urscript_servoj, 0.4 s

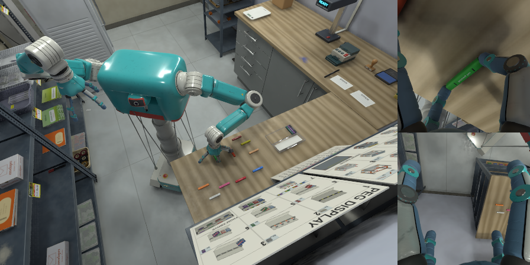R joints 128 32 -64 68 125 -115 -13, 353 -24 501, 0 0 -100, 0 100 0, 126, tips 0 -73 123, 72 0 123, 0 72 123, -72 0 123. L joints -22 65 5 138 -117 95 73, 218 424 14, 0 0 -100, 77 63 0, 56, tips 0 34 123, 92 0 112, 0 -35 123, -92 0 112. Torso joints 521. Base. Camera 721 554 1027, -52 -21 -83, -26 96 -8
servoj([2.2404, 0.5596, -1.1206, 1.1917, 2.1879, -2.0144, -0.2246]) # right
rq_move(0) # right
set_thumb([0.000, -0.073, 0.123]) # right
set_index([0.072, 0.000, 0.123]) # right
set_middle([0.000, 0.072, 0.123]) # right
set_ring([-0.072, 0.000, 0.123]) # right
servoj([-0.3769, 1.1318, 0.0936, 2.4049, -2.0503, 1.6602, 1.2827]) # left
rq_move(142) # left
set_thumb([0.000, 0.034, 0.123]) # left
set_index([0.092, 0.000, 0.112]) # left
set_middle([0.000, -0.035, 0.123]) # left
set_ring([-0.092, 0.000, 0.112]) # left
set_torso([0.521])
set_base([0.000, 0.000, 0.0000])

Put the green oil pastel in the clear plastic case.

servoj([2.2411, 0.5598, -1.1203, 1.1929, 2.1886, -2.0142, -0.2231]) # right
servoj([-0.4684, 1.1660, 0.2598, 2.4265, -1.9522, 1.6755, 1.2402]) # left
rq_move(172) # left
set_thumb([0.000, 0.028, 0.121]) # left
set_index([0.083, 0.000, 0.118]) # left
set_middle([0.000, -0.025, 0.121]) # left
set_ring([-0.083, 0.000, 0.118]) # left
set_base([0.000, 0.000, 0.0005])
